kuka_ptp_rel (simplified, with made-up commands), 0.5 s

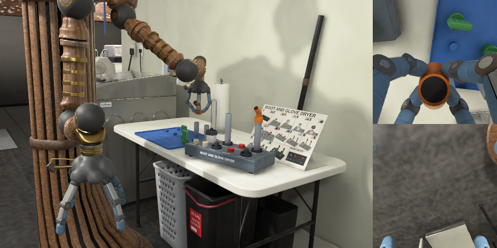R joints 5 -5 50 112 4 -109 -119, 301 -600 92, 0 0 -100, 42 91 0, 195, tips 0 -110 179, 109 0 179, 0 109 179, -109 0 179. L joints -24 56 101 118 -55 -97 -87, 436 543 219, 0 1 -100, -99 -14 -1, 34, tips 0 26 177, 27 0 177, 0 -27 178, -26 0 177. Torso joints 493. Base. Camera 720 -1440 547, -17 96 -20, 98 18 2

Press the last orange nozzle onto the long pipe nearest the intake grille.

R: PTP_REL {A1 0.01, A2 0.00, A3 0.01, A4 0.07, A5 0.00, A6 -0.06, A7 -0.01}
L: PTP_REL {A1 -10.01, A2 6.02, A3 -2.77, A4 -0.67, A5 -6.65, A6 0.88, A7 13.37}
L: GRIP(18.5)
